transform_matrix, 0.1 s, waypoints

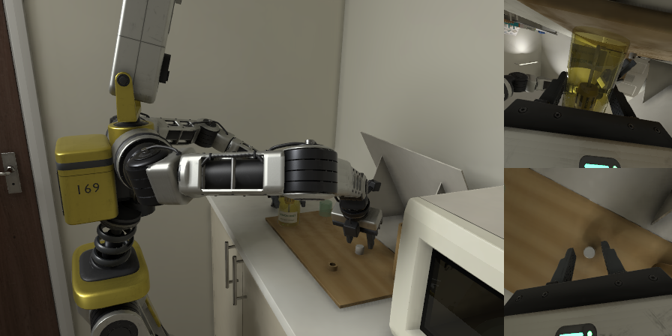R 559 -222 955, 42 26 -87, 53 -85 0, 45. L 476 1 990, -31 -94 -14, 95 -31 0, 68. Base. Camera -68 -926 1428, 39 87 -30, 91 -41 1
right matrix: 0.737 0.526 0.424 0.559 0.457 -0.850 0.262 -0.222 0.498 0.000 -0.867 0.955; gripper: 0.045
left matrix: 0.043 0.951 -0.306 0.476 0.133 -0.309 -0.942 0.001 -0.990 0.000 -0.140 0.990; gripper: 0.068
base: 0.000 0.000 0.000

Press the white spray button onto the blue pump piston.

right matrix: 0.733 0.532 0.423 0.560 0.461 -0.847 0.266 -0.222 0.500 0.000 -0.866 0.946; gripper: 0.043
left matrix: 0.047 0.950 -0.308 0.476 0.132 -0.312 -0.941 0.000 -0.990 0.003 -0.141 0.990; gripper: 0.058
base: -0.001 0.000 0.000
